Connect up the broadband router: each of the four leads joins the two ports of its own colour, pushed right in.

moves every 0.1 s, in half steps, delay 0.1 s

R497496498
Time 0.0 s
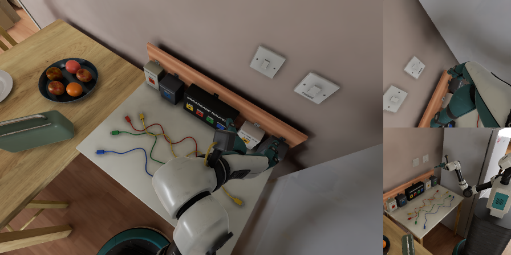C565 R539596291533543584589513457096t515488623i521606624m504606625r487607622l472604602e489634209

Rm500498500
Ri498500500m500481499r500489501l500498501
Ri496500500m500456485r500458494l502476507
Ri495500500m502445462r502437467l506446496
Rm502460457r503450448l507440468
Ri498500500m502483470l505462455
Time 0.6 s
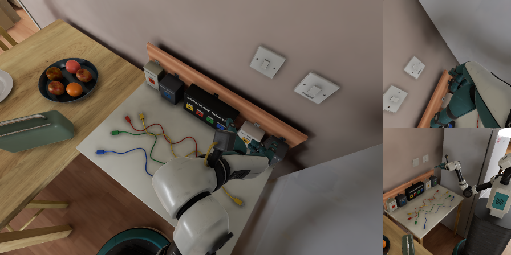C565 R539596291533543584589513457073t515488623i516604624m505547591r489542590l477549597e489634209

Rl501489465
Rm500499494l500500486
Rm500500495r500501495l500501494
hold
R501496498501502498500
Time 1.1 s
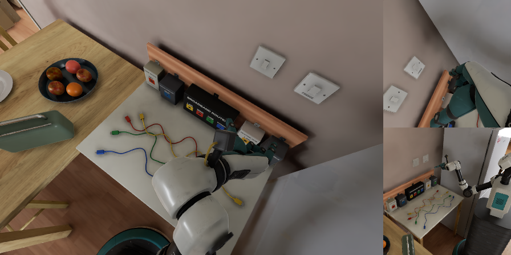C565 R539596291533543584589513457072t515488623i515605624m506543575r490540568l478538561e489634209

R506494497501504494500
R515490495503508490500
R523486492504510486500
R529482489507512481500
R535480488507514476500
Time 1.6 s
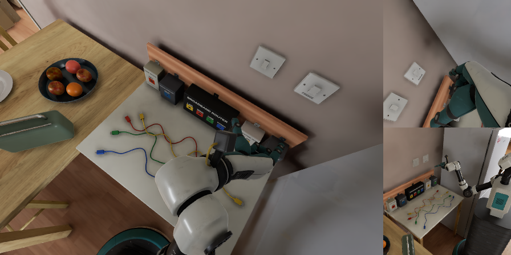C565 R544594290542538582588507452072t515488623i515606624m506543574r490540566l479539560e489635208

R537474484507518472500
R540470484506520466500
R537466480506518462500
R535462479506518457500
R532456477505516452500
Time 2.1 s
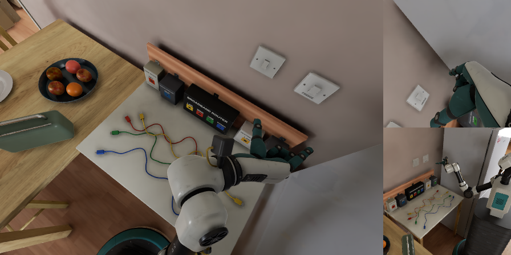C565 R554587286561519576579486440072t515488623i515606624m506543574r490540566l479539560e488638206

R524452479501516447500
R515452481498514443500
R504450489493510440500
R493454496489506438500
R482458503484504435500
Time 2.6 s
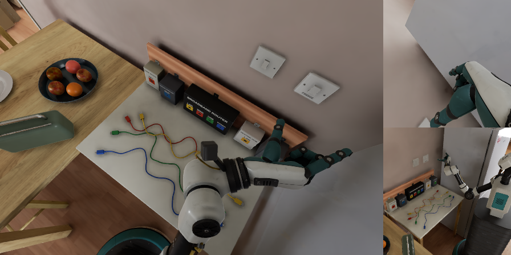C565 R558575282571491570559452435072t515488623i515606624m506543574r490540566l479539560e488641203

R470466512478500434500
R459478523473496436500
R452494535465492436500
R447512543459490439500
R445532551451488441500
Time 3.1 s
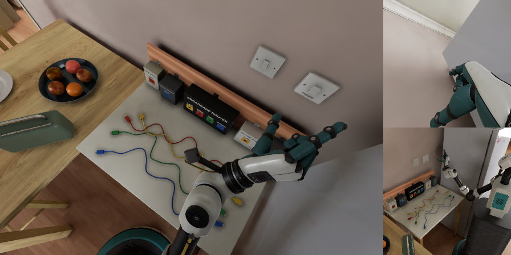C565 R549572289558474577525415453072t515488623i515606624m506543574r490540566l479539560e487646199

R447552555445488447500
R451574557438488452500
R457594554433488456500
R467612545429490463500
R479624536427492470500
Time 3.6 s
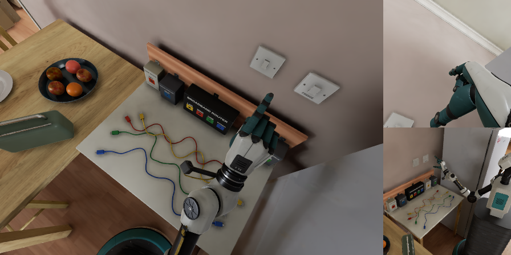C565 R539589302544495590493400497072t515488623i515606624m506543574r490540566l479539560e487649195

R490634525426498476500
R499642509424502479500
R508644493424506484500
R517642478426510487500
R526634464430514489500
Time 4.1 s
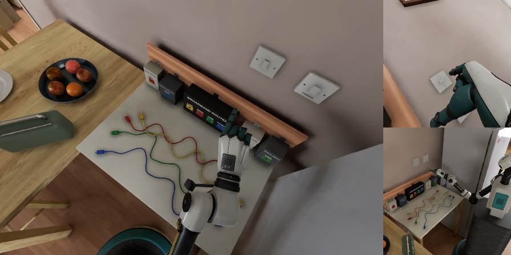C565 R539628304548544576477423559072t515488623i515606624m506543574r490540566l479539560e486654190

R529626450432518493500
R531612439436520495500
R532598433442522496500
R529586429447524495500
R528574428452524495500
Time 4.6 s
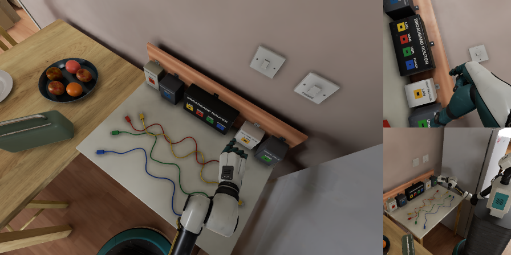C565 R547654291559570541485459590072t515488623i515606624m506543574r490540566l479539560e485656186

R525558429456524496500
R523548432461522496500
R519536439467522497500
R515528446474520497500
R509518457479516497500
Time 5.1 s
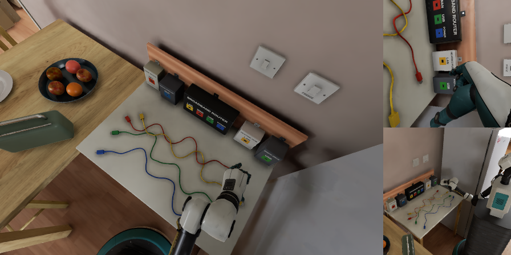C565 R554668272565576503504492600072t515488623i515606624m506543574r490540566l479539560e485658183

R507514465483512497500
R502506476489508498500
R502502485494504499500
R500498493498502499500
hold
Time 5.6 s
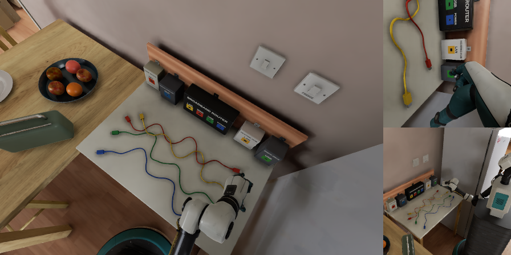C565 R555671266566574493510501599072t515488623i515606624m506543574r490540566l479539560e484658182

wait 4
R496494500
R494492499
hold
hold
hold
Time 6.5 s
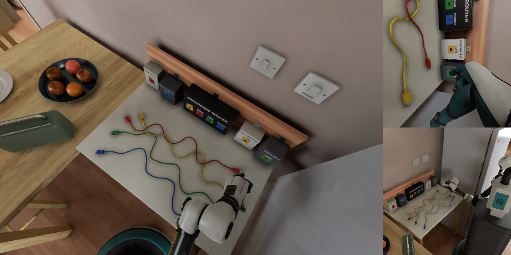C565 R555670266566574493510500599072t515488623i515606624m506543574r490540566l479539560e484658182

hold
B503505498
B509514493
B516525488
B523534483
B529543480
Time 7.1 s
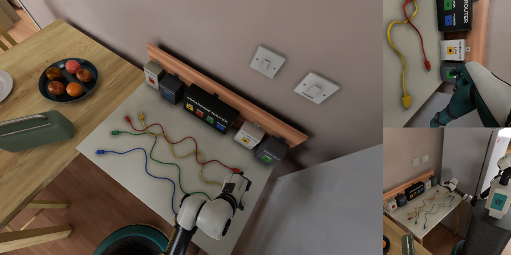C565 R552670271566575491513500599072t515488623i515606624m506543574r490540566l479539560e478658190

B533550476
B536554474
B538556472
B539557472
B538557472
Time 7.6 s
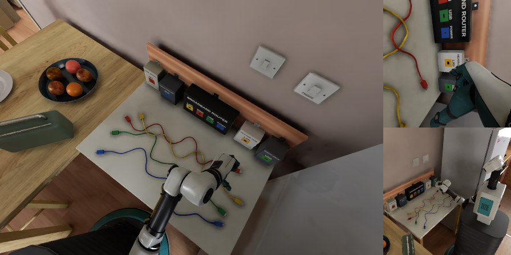C565 R545670286565574485521500598072t515488623i515606624m506543574r490540566l479539560e466658208

B536554474
R498496499 B532548476
B528541479
B522533483
B516524489
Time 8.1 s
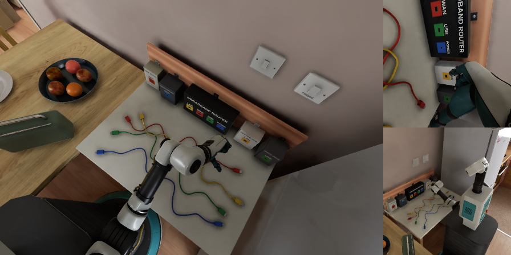C565 R539670301564574480530501595072t515488623i515606624m506543574r490540566l479539560e454658231

B509514494
hold
hold
hold
hold
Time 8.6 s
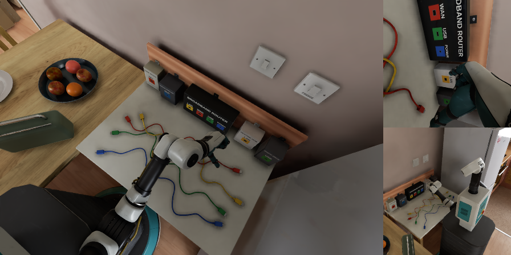C565 R538670303563575479531500595072t515488623i515606624m506543574r490540566l479539560e451659237

hold
hold
hold
hold
hold
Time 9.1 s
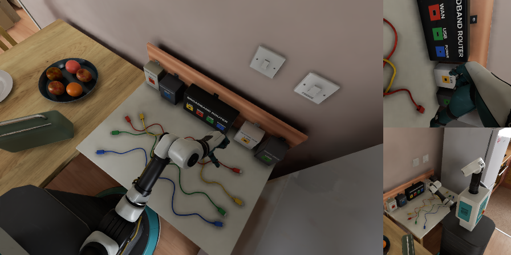C565 R538670304563574479531500595072t515488623i515606624m506543574r490540566l479539560e451658237

hold
hold
R517506487t500510502i500490502
R539518472t500512501i500489501
R568532451t500513501i500486501
R579538444t500511500i500489500
